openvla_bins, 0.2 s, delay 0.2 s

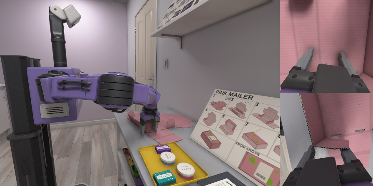R 49 215 747, -4 93 36, 89 -13 44, 74. L 77 189 964, 7 99 -9, -96 5 -27, 75. Base. Camera 362, 0 -99 -16

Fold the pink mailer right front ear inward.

117 124 138 115 129 122 199 128 128 128 128 128 128 206 128 128 128
